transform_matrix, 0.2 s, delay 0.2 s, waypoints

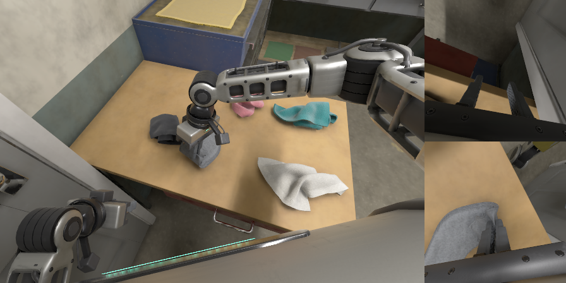R 379 -17 861, -16 21 -96, -60 75 27, 5. L 281 192 833, 39 -12 -91, 29 96 0, 46. Base. Head -12 57. Camera 108 -14 1337, 53 -11 -84, -20 -98 0
right matrix: -0.784 -0.599 -0.162 0.379 -0.621 0.754 0.214 -0.017 -0.006 0.269 -0.963 0.861; gripper: 0.005
left matrix: -0.874 0.290 0.390 0.281 0.265 0.957 -0.117 0.192 -0.407 0.001 -0.913 0.833; gripper: 0.046
base: 0.000 0.000 0.000
head: -0.201 1.001

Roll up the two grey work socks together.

right matrix: -0.784 -0.570 -0.244 0.385 -0.620 0.722 0.307 -0.025 0.001 0.392 -0.920 0.864; gripper: 0.000
left matrix: -0.869 0.288 0.403 0.281 0.262 0.958 -0.120 0.192 -0.420 0.001 -0.907 0.833
head: -0.199 1.001
